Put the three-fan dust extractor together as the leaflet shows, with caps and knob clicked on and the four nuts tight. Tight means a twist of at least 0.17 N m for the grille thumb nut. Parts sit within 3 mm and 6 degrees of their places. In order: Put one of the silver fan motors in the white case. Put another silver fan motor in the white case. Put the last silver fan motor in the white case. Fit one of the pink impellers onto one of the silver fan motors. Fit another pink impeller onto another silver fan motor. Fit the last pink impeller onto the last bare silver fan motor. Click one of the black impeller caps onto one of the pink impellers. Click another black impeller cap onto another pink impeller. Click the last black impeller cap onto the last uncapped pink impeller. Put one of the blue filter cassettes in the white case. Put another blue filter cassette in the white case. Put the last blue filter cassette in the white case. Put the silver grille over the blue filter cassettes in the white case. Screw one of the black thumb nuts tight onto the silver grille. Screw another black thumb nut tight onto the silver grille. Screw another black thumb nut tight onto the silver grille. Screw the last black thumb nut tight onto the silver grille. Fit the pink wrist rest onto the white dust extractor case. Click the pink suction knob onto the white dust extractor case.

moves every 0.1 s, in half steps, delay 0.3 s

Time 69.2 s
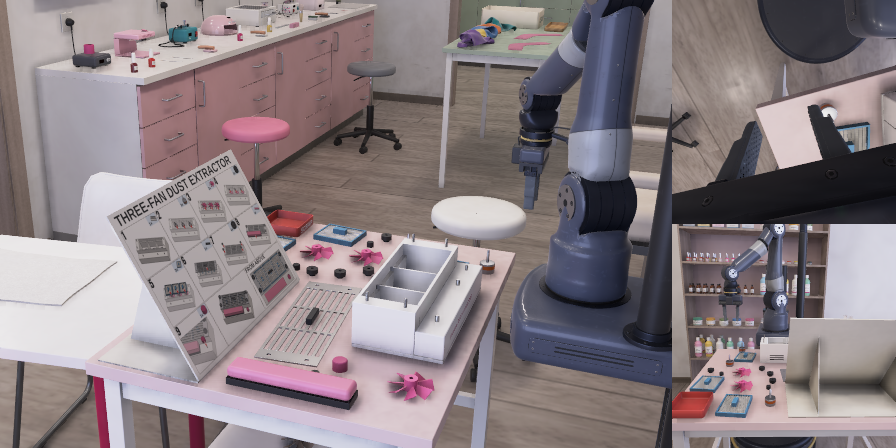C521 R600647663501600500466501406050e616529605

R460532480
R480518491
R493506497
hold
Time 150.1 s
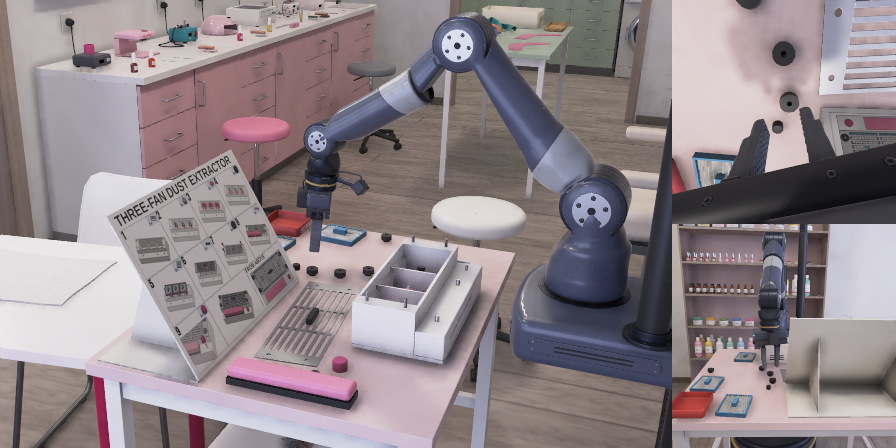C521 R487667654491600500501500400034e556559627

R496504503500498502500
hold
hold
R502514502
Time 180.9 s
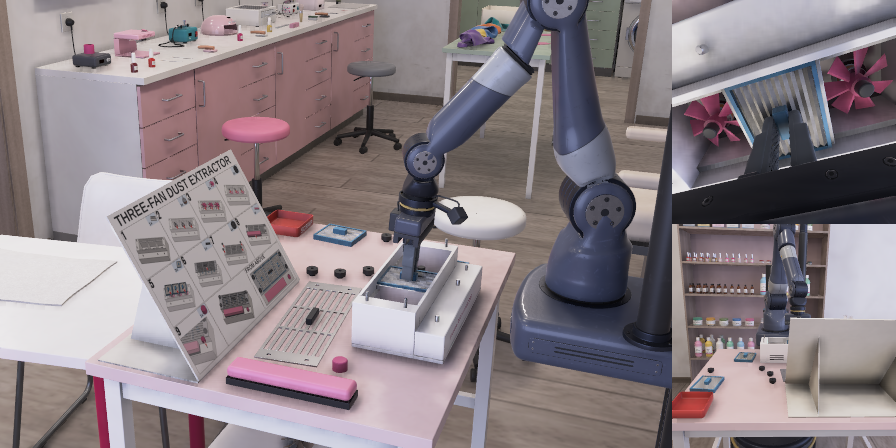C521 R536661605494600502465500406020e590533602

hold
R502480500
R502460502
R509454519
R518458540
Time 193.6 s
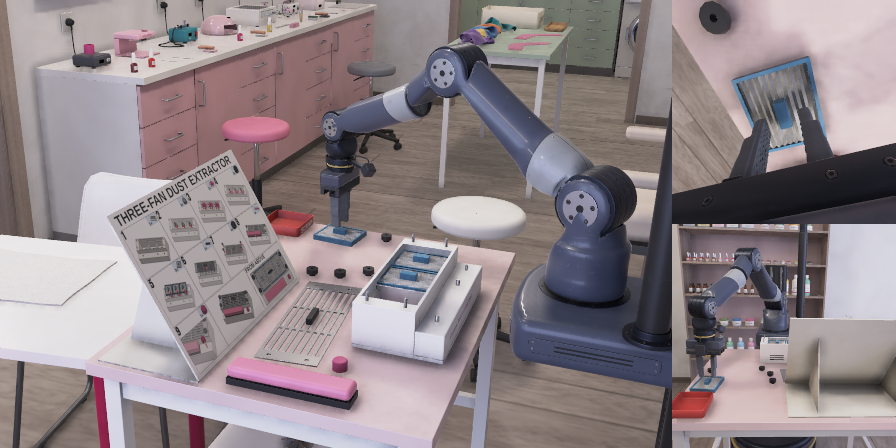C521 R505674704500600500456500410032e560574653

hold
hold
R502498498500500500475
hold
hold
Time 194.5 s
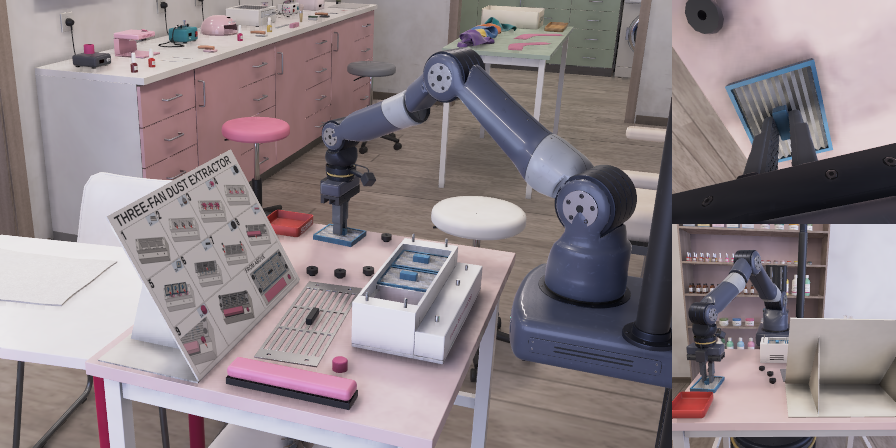C521 R505677704500600500456500410013e559575654

hold
R501480496
R504460487
R510444462
R513444441500498500500
R510462458
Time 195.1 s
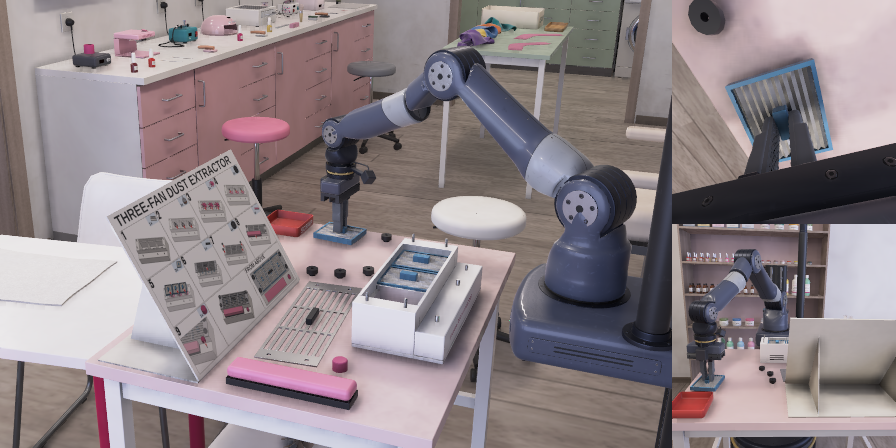C521 R506673703500600500456500410013e560572653

hold
R502500500
hold
R503496491
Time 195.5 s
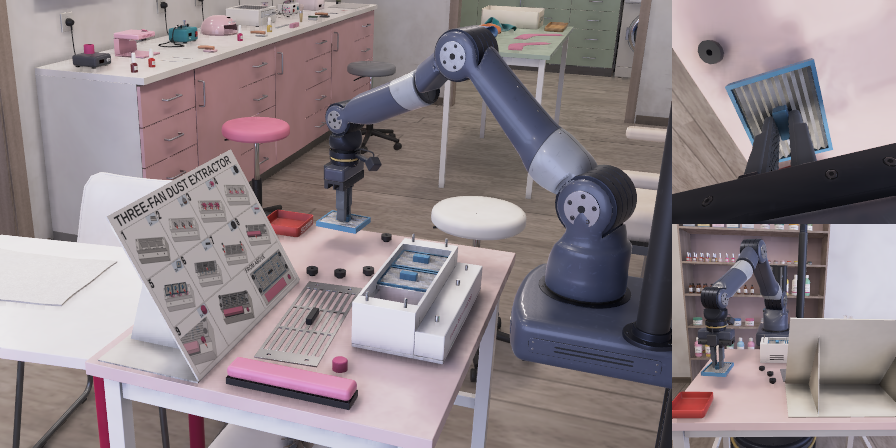C521 R507665695500600500457500410013e563564647

R510482458
R517470423500498500500
R522466404
R523472399500498500500
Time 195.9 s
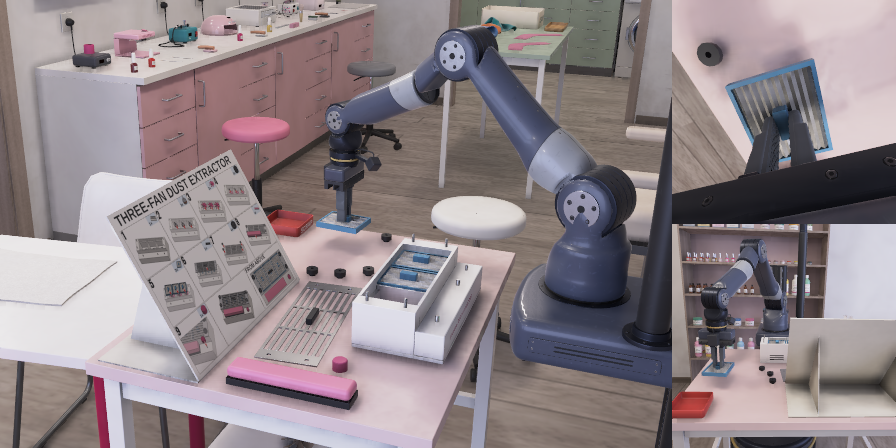C521 R508664691500600500456500410013e564561645

R523476397500498500500
R521478400500496500500
R521480402
R521480402498498500500
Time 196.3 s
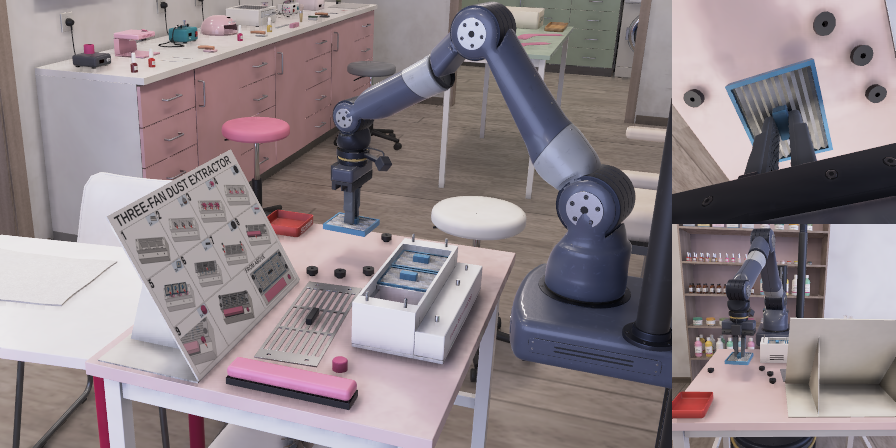C521 R512659672500600501458500409013e568551635

R521480400498498500500
R523480397498496498500
R521480402
R521480402500498500500
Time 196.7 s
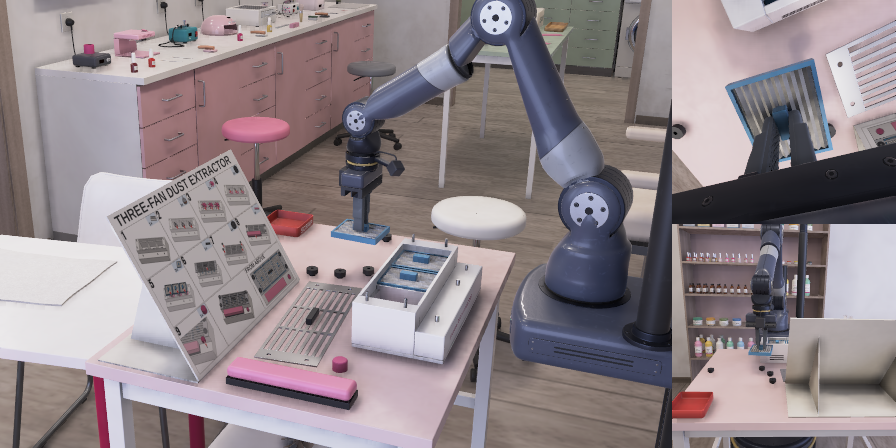C521 R516654647499600501460500408013e576541619

R521480402500498500500
R521480400498496500500
R521480400
R521480402498498500500
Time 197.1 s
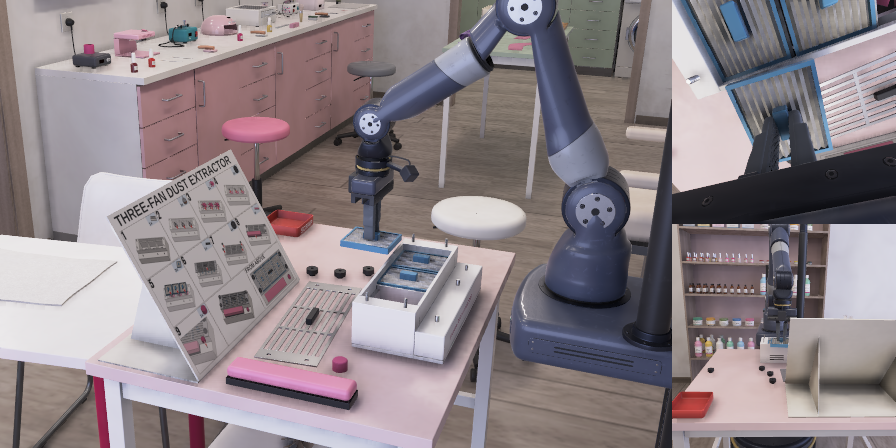C521 R521650625500600501462501408013e584536609

R521484402500498500500
R519490400500498500500
R520502404498498500500
R518514416
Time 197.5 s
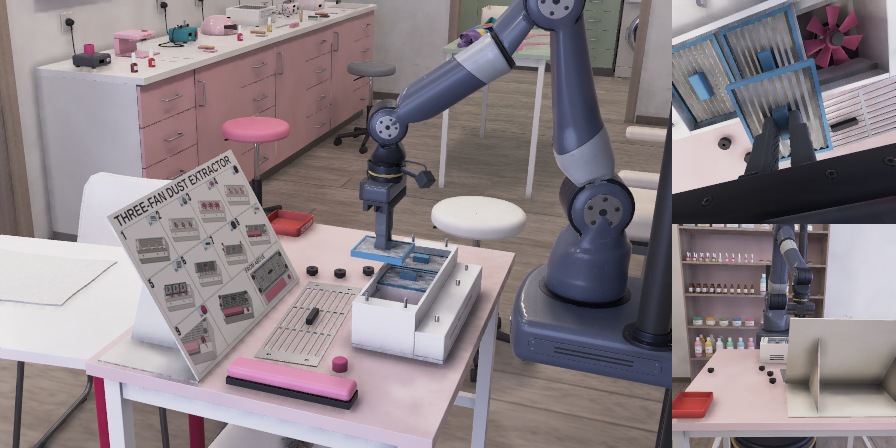C521 R525646603500600501464501407013e591533601

R512528444498498500500
R506534473
R501522492
hold
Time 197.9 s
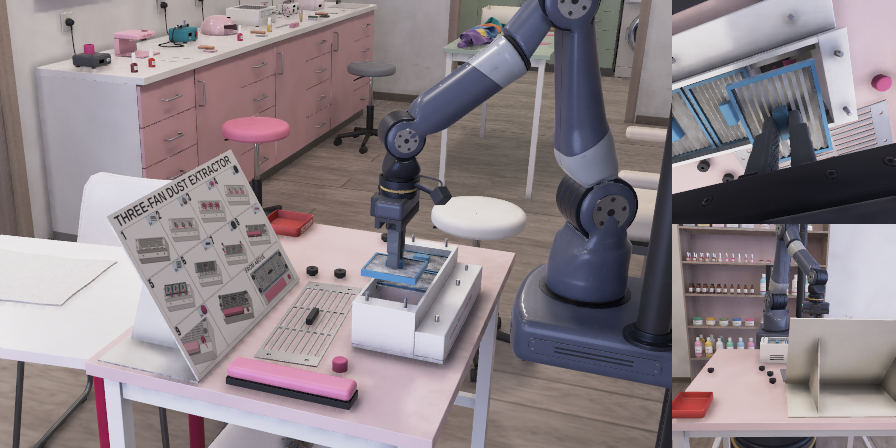C521 R529649586500600501465501406013e591533596

R500500500
hold
hold
hold
R501500504
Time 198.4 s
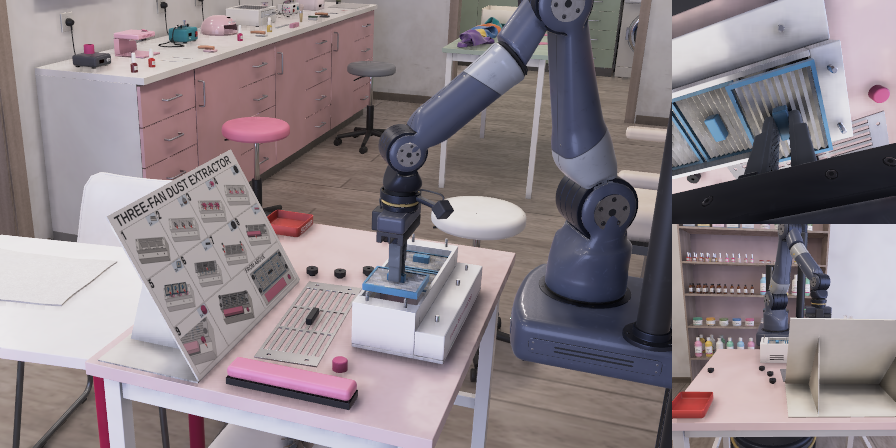C521 R529652584500600500465500406013e589534595

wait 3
R500504502
R500510502500500498500
R502512502
R502508502
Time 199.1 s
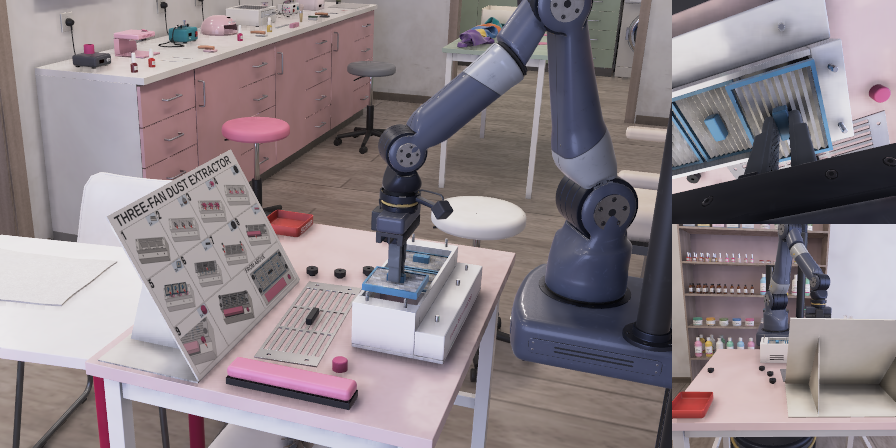C521 R529652585500600500465500406013e588534595

R502506502
R500508502
R500510500
R502508500
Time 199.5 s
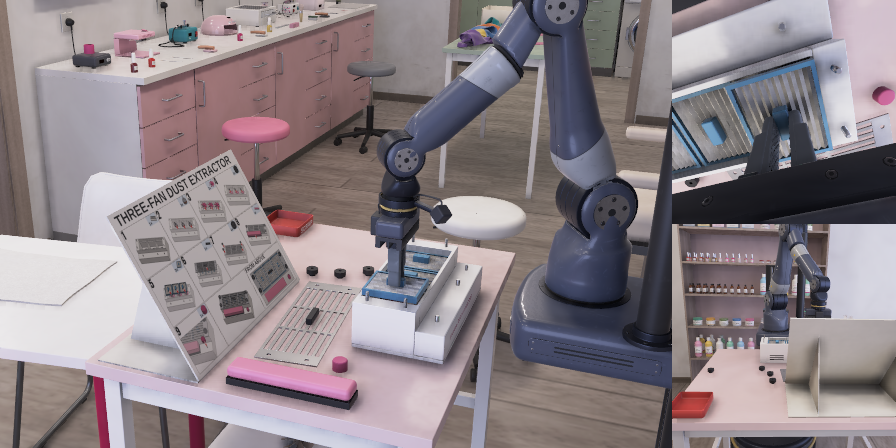C521 R529654585501600500465500406013e587534595

R502504502
hold
hold
hold
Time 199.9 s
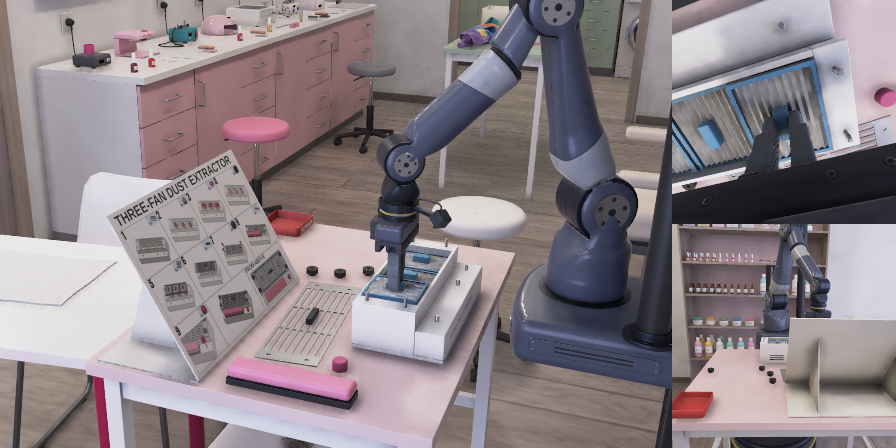C521 R529656585500600500465500406013e585535595

R500508500
R500516500
R502520502
R502518502
hold
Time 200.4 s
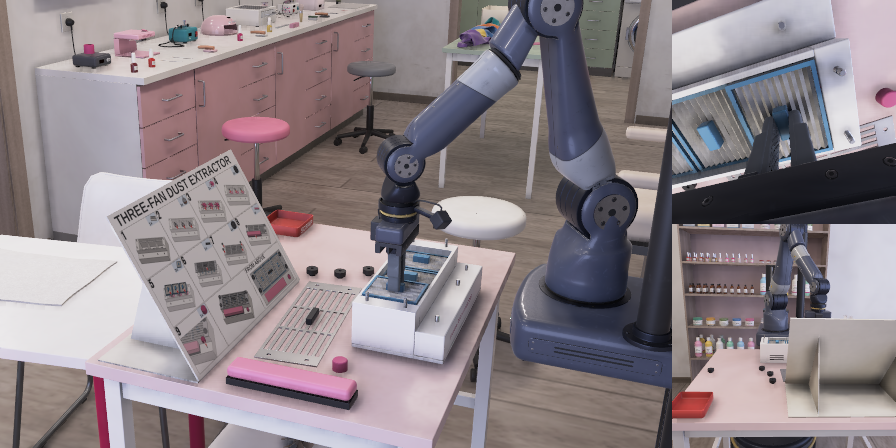C521 R529658585501600500465500406013e583536594

hold
R500502502500500500514
R500502502500500500513
hold
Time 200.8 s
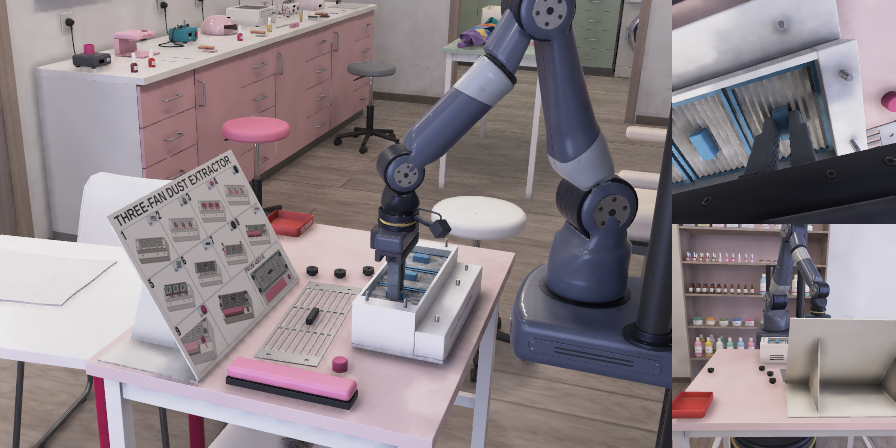C521 R529661585501600500465500406013e582536594

hold
hold
hold
R502482500
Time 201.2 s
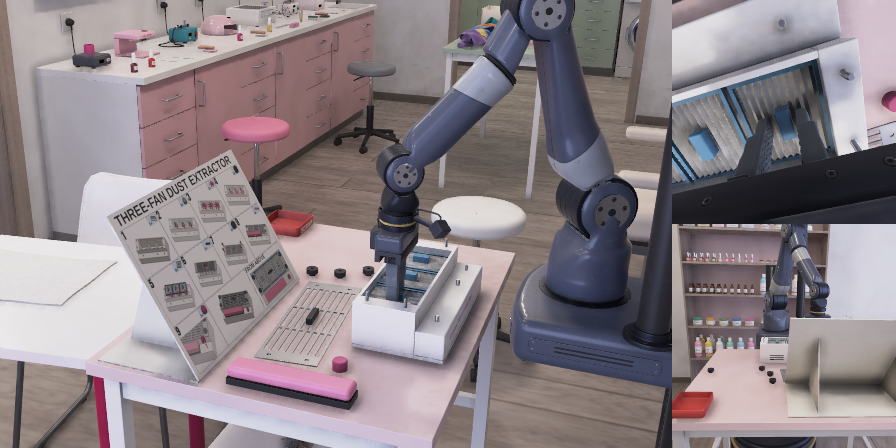C521 R529661585501600500465500406026e582536594

R500462500
R489454506
R472458512
R445474523500498500500
R424492530500496500540
R412506534500494500540
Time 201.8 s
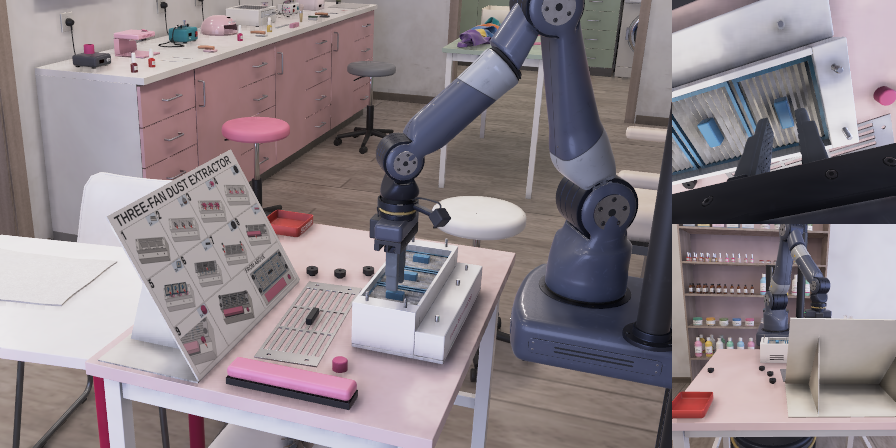C521 R528654585500600500465500406026e586535595

R410514534500492502540
R412526532500494502533
R420538530500494500500
R437550524500494500500
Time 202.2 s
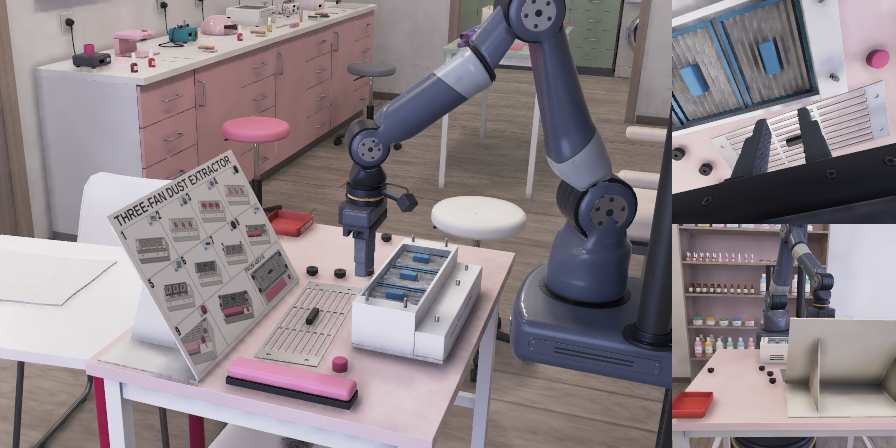C521 R510652592501600500469500405039e573540597

R456558517500496502500
R477556510
R491550505500498502500
R498528502
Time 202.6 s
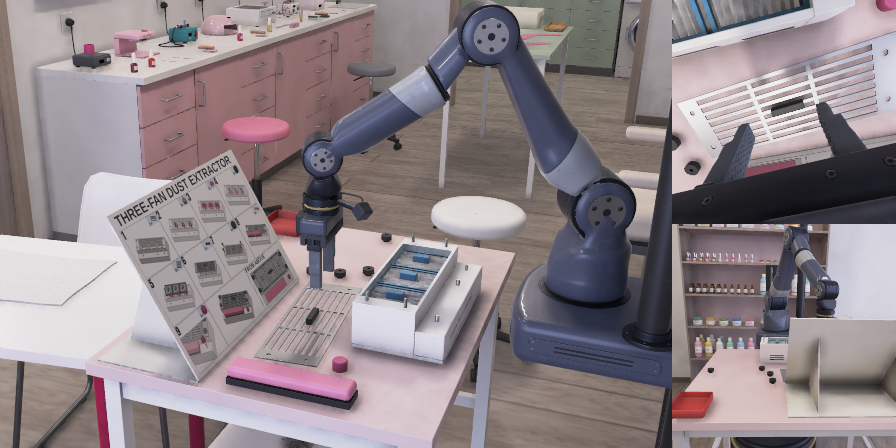C521 R494662597501600500473500404068e559551599

R502510502
hold
hold
hold
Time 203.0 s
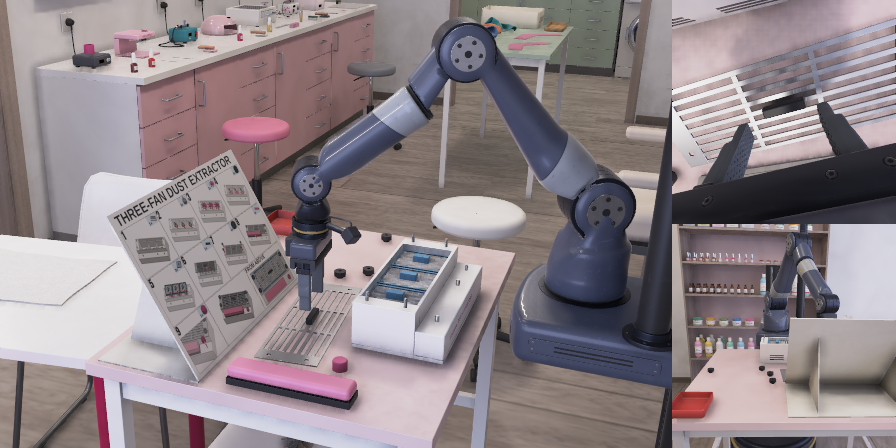C521 R492671598500600500474500403068e554554599

hold
hold
R502496500
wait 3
R504514501
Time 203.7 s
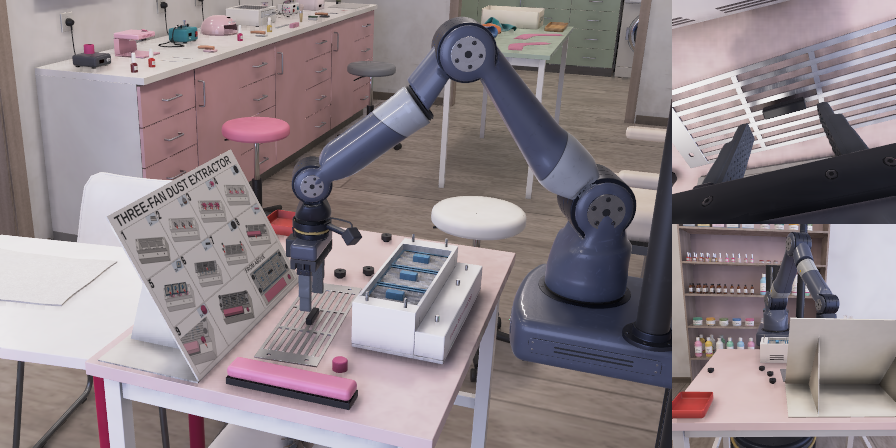C521 R492670598500600500474500403068e555554599

R504532501
R504542501
R502540502
R502526500
hold
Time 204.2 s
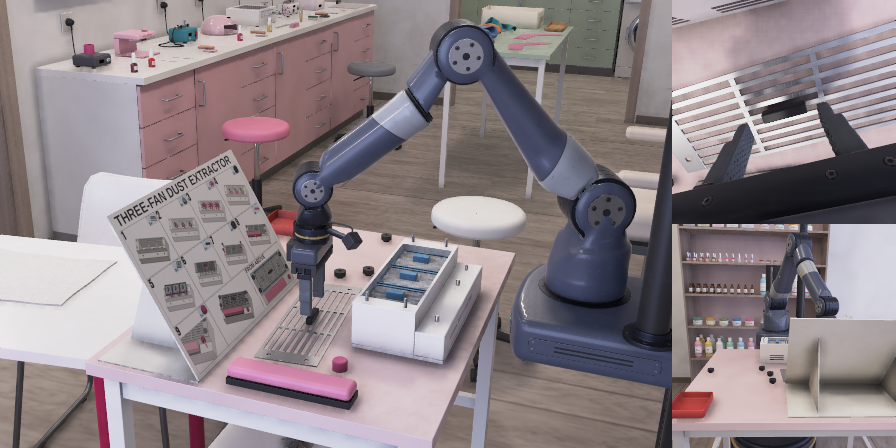C521 R492675598500600500474500403068e552557599

hold
hold
R502498502500500500472
hold
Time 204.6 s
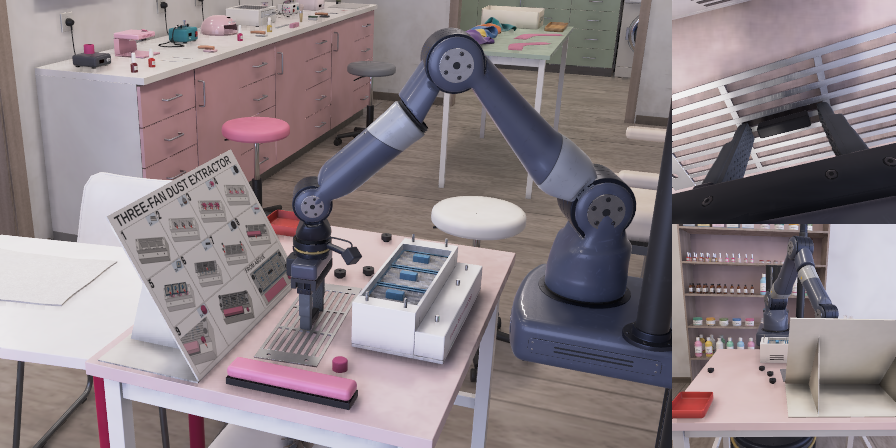C521 R492680598500600500474500403068e550559599

hold
hold
hold
hold
hold
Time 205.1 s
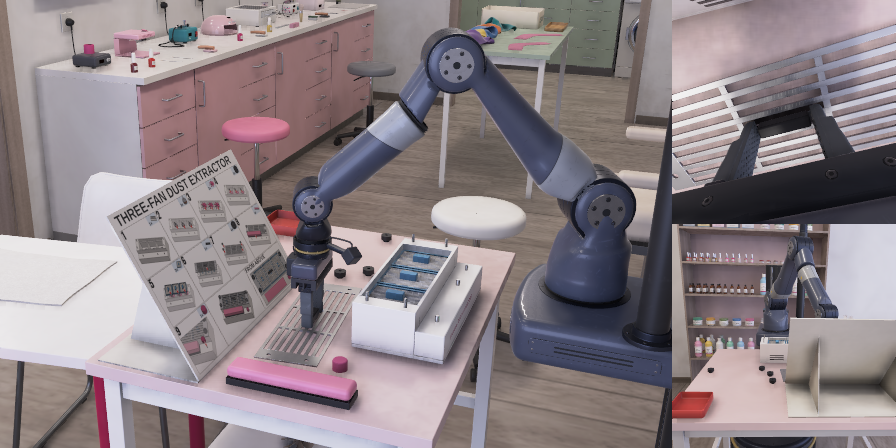C521 R492680598500600500474500403050e550559599

hold
R502480502
R504458501
R506432501
R510418500
R508442501
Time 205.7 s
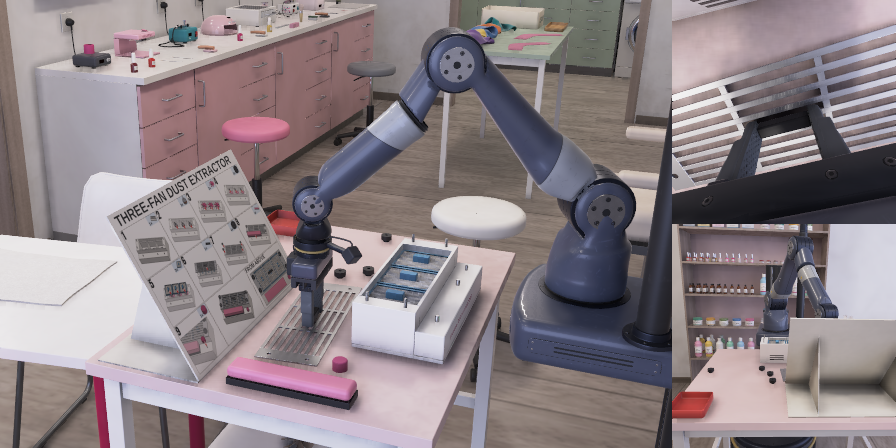C521 R492678598500600500474500403049e551558599

R504478501
R502498502
hold
R504492501
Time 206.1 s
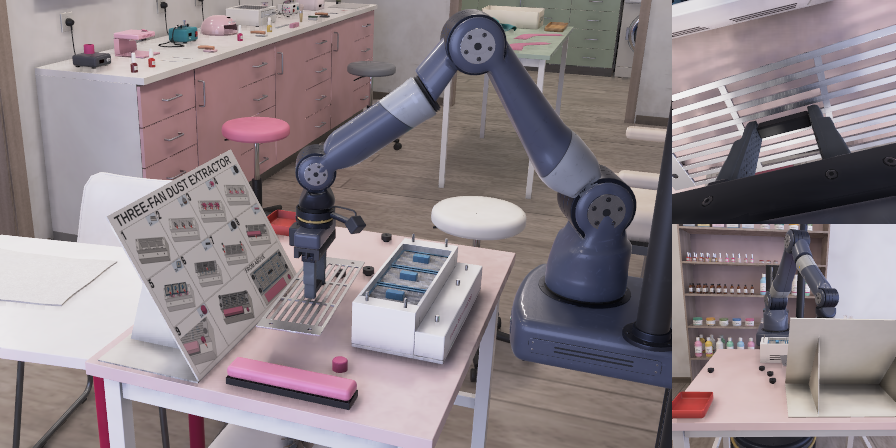C521 R493664598500600500474500403049e558551599

R515462504500502500500
R531434505500504500500
R546428507500504502500
R558442509500504500500
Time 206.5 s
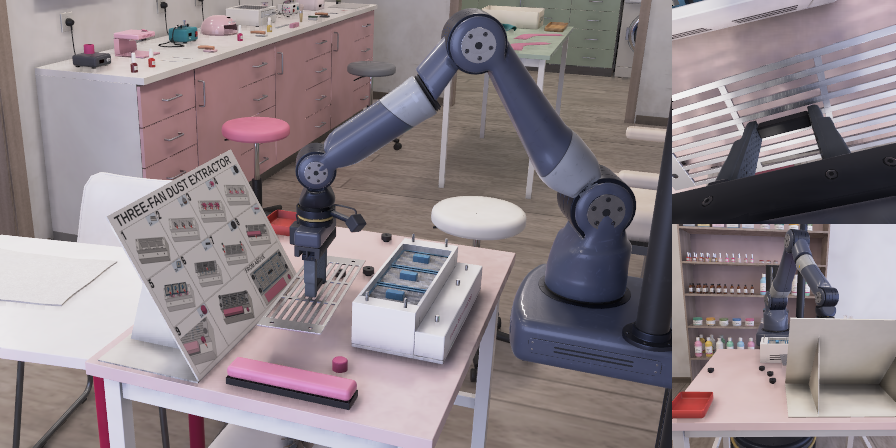C521 R494663599500600500474500403049e560549599

R567458512500506500500
R577470515500506500500
R589484515500506498500
R595494516500506498500
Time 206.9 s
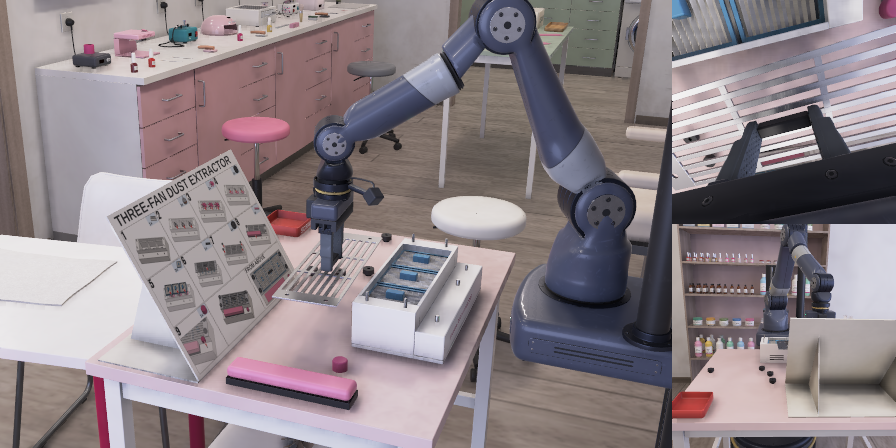C521 R504650600500600500471500404049e575540600

R597500515
R593502516500502500500
R571510512500502500500
R544516508
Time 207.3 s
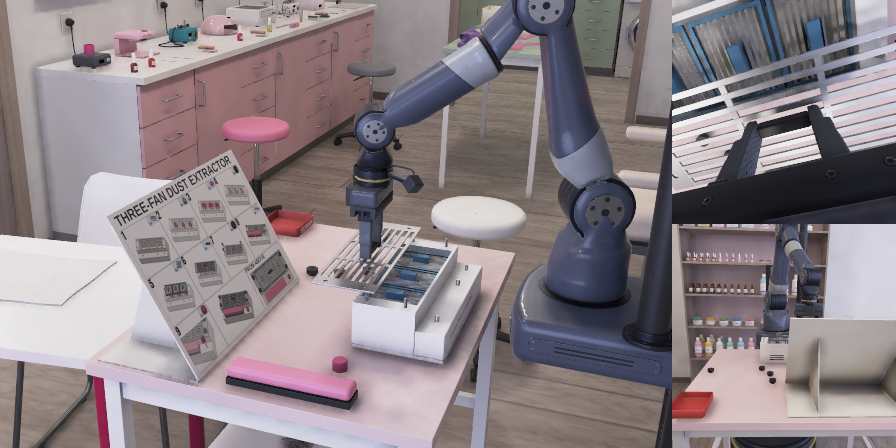C521 R521647603500600500467500406049e586534601

R521510505
hold
R502498500
hold
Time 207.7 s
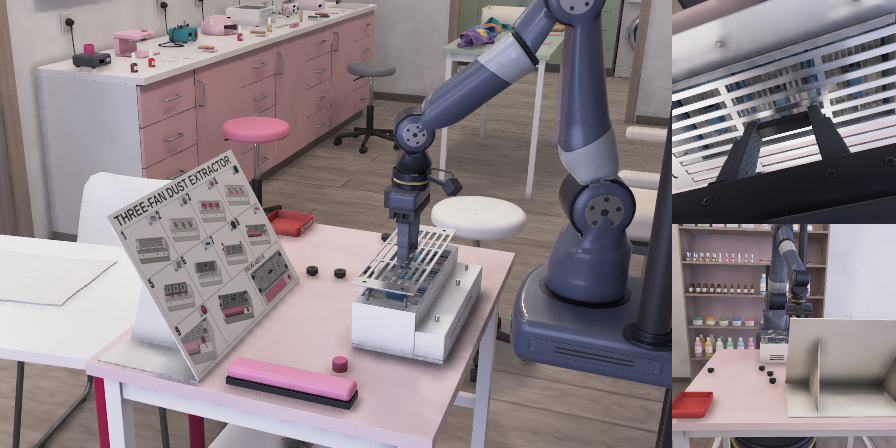C521 R536649605500600500465500406049e597531602

hold
hold
R500500502
hold
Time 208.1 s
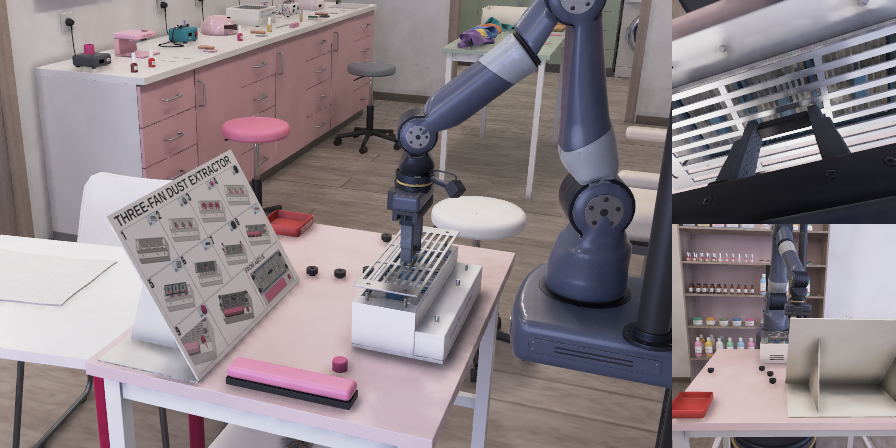C521 R537650605500600500465500406049e597531602

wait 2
R506500497
R509504495
R508506497
R502506500
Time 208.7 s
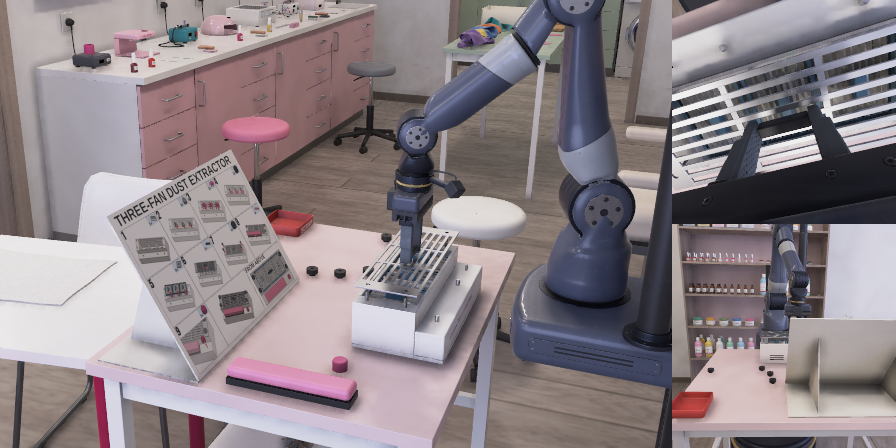C521 R537650605500600500465500406049e597531602

R500506502
R502506502
R502506502
R502508500
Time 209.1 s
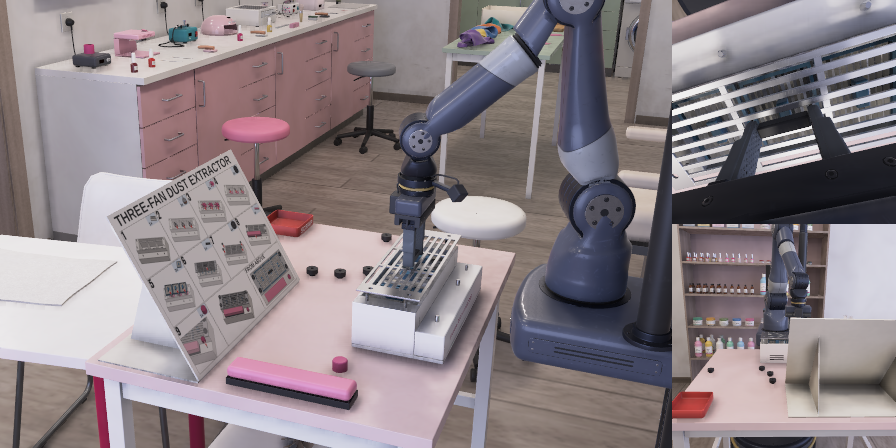C521 R538652605500600500465500406049e596531602

R500508500
R500512500
hold
hold
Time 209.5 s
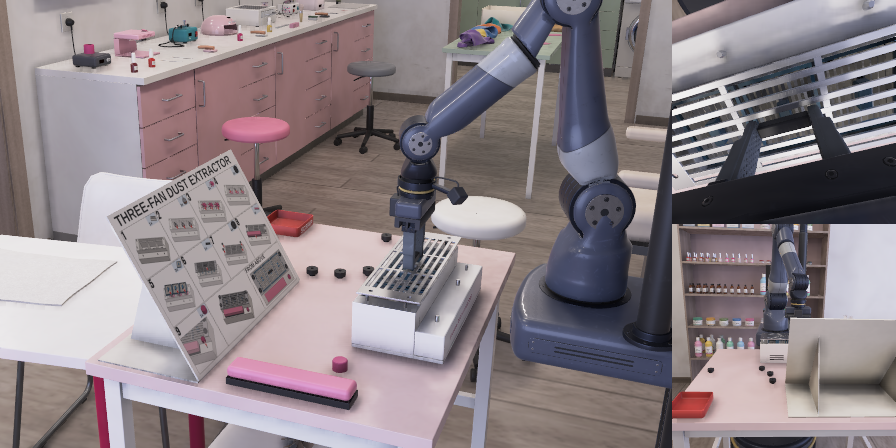C521 R538653605500600500465500406049e595532602

R500496500
R500480500
R502478502
R502488502
hold
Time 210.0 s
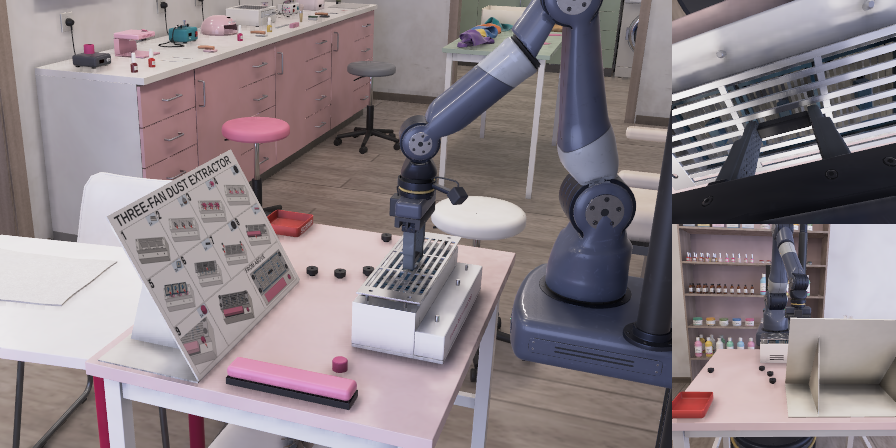C521 R538652605500600500465500406049e597531602

hold
R496502503
R491504505
R493506505
